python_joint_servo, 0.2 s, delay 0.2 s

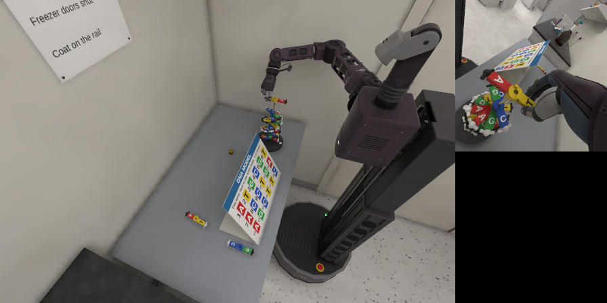R joints 101 66 -105 90 130 -72 -74, 458 -266 1086, 0 0 -100, 1 100 0, 14, tips 12 26 104, 19 52 105, 5 52 105, -8 36 47, -18 35 43. Torso joints 755. Base. Camera 274 671 1752, 28 -59 -76, -92 -38 -5
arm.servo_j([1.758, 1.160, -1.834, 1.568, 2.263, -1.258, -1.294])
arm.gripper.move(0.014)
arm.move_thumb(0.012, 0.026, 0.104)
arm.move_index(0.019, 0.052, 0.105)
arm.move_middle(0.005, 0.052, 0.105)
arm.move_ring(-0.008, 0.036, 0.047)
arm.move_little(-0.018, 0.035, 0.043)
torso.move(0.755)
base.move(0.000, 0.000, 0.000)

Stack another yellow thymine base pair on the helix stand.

arm.servo_j([1.748, 1.161, -1.836, 1.571, 2.257, -1.232, -1.276])
arm.gripper.move(0.000)
arm.move_thumb(0.014, 0.044, 0.097)
arm.move_index(0.018, 0.041, 0.102)
arm.move_middle(0.005, 0.044, 0.102)
